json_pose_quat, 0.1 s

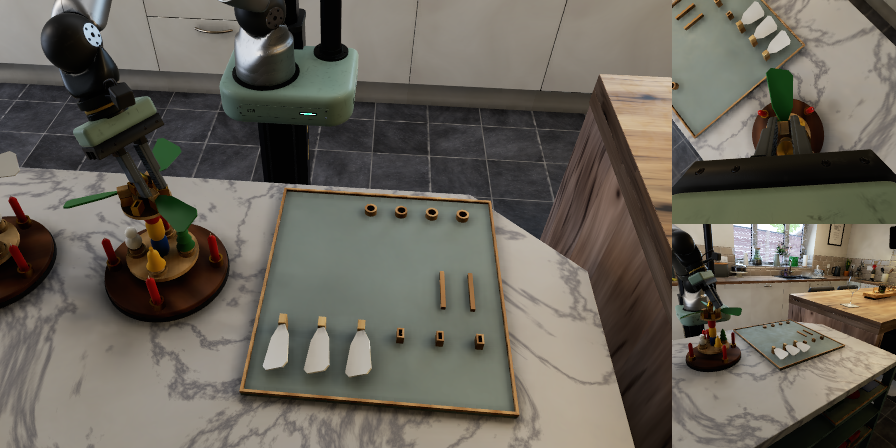R 664 -51 1093, 27 38 -88, 81 -59 0, 17. Base. Camera 1302 287 1699, -69 -6 -72, -9 100 0
{"arm": {"position": [0.664, -0.051, 1.093], "rotation": [0.109, -0.864, -0.442, -0.214], "gripper": 0.017}, "base": [0.000, 0.000, 0.000]}

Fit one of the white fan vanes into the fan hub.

{"arm": {"position": [0.667, -0.042, 1.115], "rotation": [0.102, -0.877, -0.415, -0.217]}}
